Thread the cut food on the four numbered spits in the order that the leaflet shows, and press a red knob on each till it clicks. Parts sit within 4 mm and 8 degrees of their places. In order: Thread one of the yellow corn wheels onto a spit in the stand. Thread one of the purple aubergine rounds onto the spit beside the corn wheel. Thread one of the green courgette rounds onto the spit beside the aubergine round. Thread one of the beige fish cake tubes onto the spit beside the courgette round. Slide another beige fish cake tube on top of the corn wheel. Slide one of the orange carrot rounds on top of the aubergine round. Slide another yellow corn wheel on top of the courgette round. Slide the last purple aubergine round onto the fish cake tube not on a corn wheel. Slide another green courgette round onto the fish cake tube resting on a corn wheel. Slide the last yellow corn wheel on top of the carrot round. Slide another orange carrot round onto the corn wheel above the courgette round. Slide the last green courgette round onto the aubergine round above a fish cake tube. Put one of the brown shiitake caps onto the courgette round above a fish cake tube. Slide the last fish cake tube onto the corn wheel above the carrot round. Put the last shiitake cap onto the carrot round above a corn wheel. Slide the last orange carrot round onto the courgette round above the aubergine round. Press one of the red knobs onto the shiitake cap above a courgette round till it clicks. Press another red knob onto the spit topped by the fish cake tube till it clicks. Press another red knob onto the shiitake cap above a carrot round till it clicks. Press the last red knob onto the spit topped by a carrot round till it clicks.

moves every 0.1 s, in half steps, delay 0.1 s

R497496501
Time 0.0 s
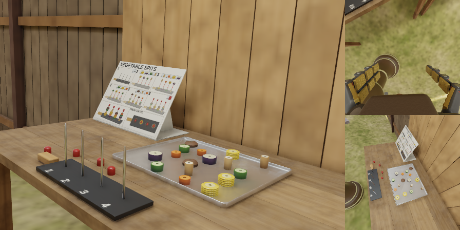C512 R417529342500600500543500410132e351382365

B501499501
B504498502
B509496505
B513494508
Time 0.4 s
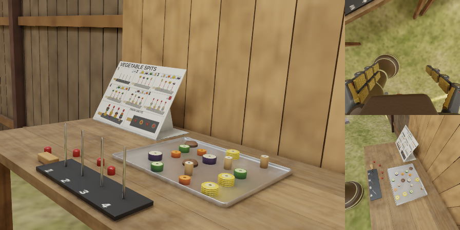C512 R419529343500600500544500410132e353382365

B517492510
B521490512
B526488515
B529486517
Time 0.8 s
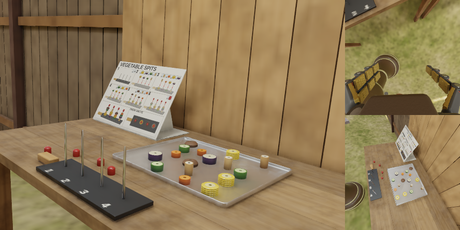C512 R430529348500600500547500412132e364382367

B532485518
B535484520
B538483522
B541481523
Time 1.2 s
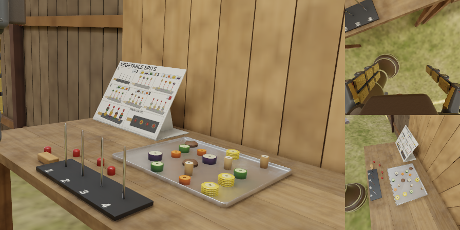C512 R446529355500600500551500414132e376382371

B542480524
B543480525
B544480526
B545480526
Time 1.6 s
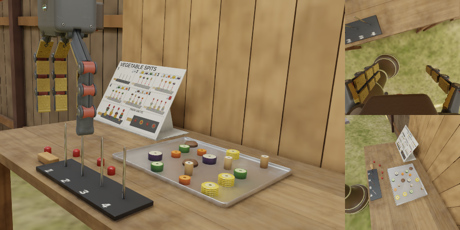C512 R467529367500600500557500418132e395382377

B545480525
B544480525
B543480525
B542480524
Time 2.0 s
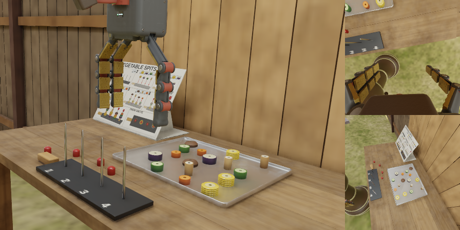C512 R488529381500600500563500423132e416382386

B541481523
B538483522
B535484520
R494496501 B532485519
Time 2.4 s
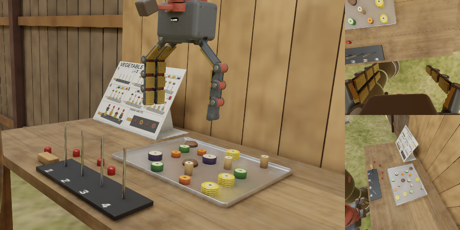C512 R507529395500600500568500427132e434382395

B529486517
B525488515
B522490512
B518492510
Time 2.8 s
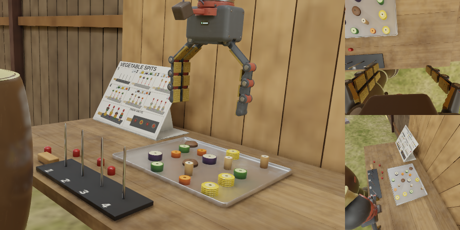C512 R520529406500600500572500431132e449382404

B513494507
B508496505
B504498503
hold
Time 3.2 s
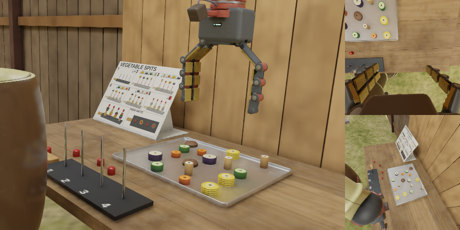C512 R523529410500600500573500432132e453382406

hold
hold
hold
R500512514500500500460
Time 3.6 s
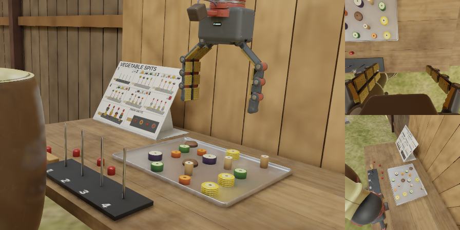C512 R523529410500600500573500432132e454382406

R501526528500500500460
R501544545500500500460
R504556559
R504566568
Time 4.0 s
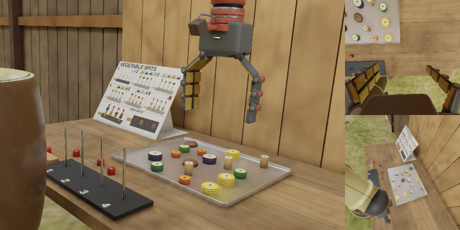C512 R524537417499600499573500432131e458385409

R506568569501502499460
R504568568501502499460
R504568568501500499460
R506568569501500499460
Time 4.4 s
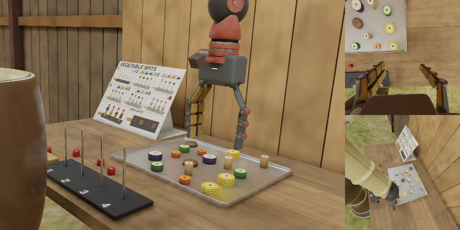C512 R526552432499600499572500431099e467395418

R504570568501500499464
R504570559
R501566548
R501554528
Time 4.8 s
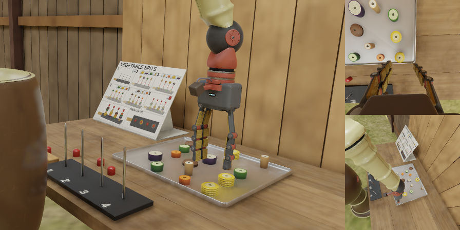C512 R528568446499600499572500431062e475407428

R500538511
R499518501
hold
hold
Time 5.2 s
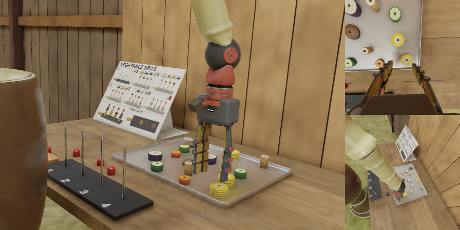C512 R528575448499600499573500431059e479414432

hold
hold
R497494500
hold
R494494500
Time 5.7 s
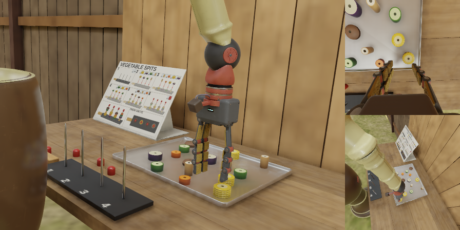C512 R528575448500600500573500431059e479414432

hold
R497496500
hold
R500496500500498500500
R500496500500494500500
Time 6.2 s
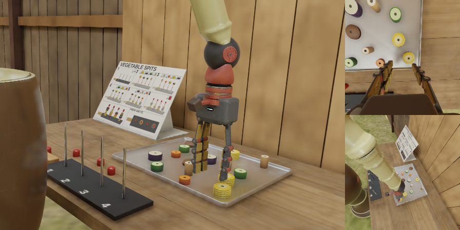C512 R528575448500600500573500431059e479414432

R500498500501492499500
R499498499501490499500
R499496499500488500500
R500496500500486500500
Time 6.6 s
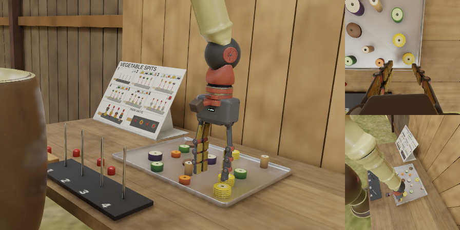C512 R528575448500600500576500435059e479414431

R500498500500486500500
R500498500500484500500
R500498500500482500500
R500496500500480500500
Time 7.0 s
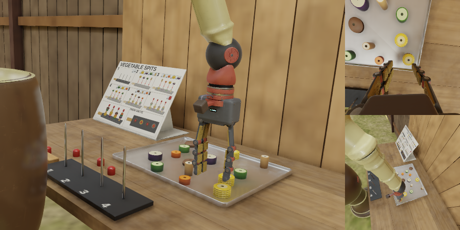C512 R529575448500600500584500445059e480415431

R501496499499480499500
R503496500500478497500
R501498501501476499500
R501498501500474500500
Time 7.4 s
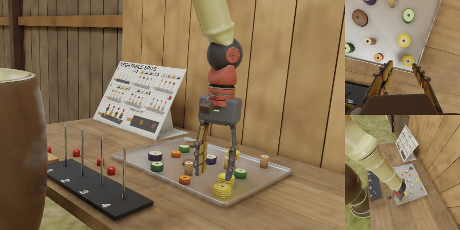C512 R530575448500600500590500457059e480415431

R503498500500472500500
R503498500500472500500
R503496500500470500500
R503496500500468500500
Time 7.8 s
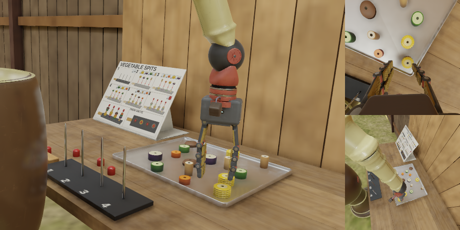C512 R531576448500600500598500479059e480416431

R503498500501466499500
R501498499501464499500
R501498499500464500500
R503498500500464500500
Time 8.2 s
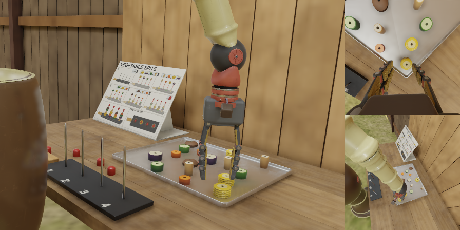C512 R532576448500600500600500505059e481416431

R504500501500462500500
R503500500500462500500
R503498500499464499500
R503498500500466497500
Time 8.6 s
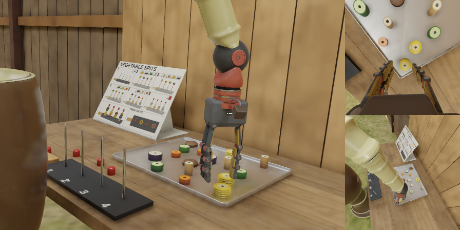C512 R533576448500600500595500532059e481417431

R503500500501468499500
R501500499500470500500
R501500499500472500500
R500500500500474500500
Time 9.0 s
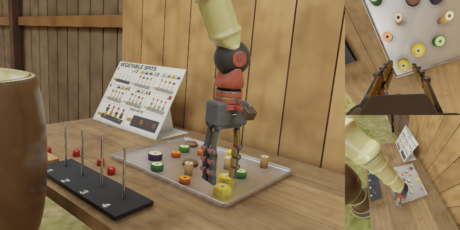C512 R534577448500600500586500551059e482418431

R500502500500478500500
R499502501500484500500
R497502500500490500500
R499502499
